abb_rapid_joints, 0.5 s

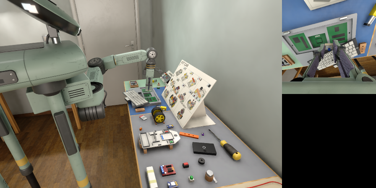R joints -73 105 81 96 75 103 10, 672 217 91, -10 5 -99, -56 -83 1, 23. Torso joints 616. Base. Camera 125 -665 555, 43 79 -44, 86 -50 -5
MoveAbsJ [-73.5,104.8,81.0,95.9,74.6,103.3,9.5], vmax, fine, tool0;
g_MoveTo 23.2;
Set_torso [615.9];
Set_base [0.0,0.0,0.0];

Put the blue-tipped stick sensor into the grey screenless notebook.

MoveAbsJ [-67.5,104.2,92.4,81.6,72.7,104.0,7.1], vmax, fine, tool0;
g_MoveTo 14.3;
Set_torso [615.0];
Set_base [0.1,0.0,0.0];
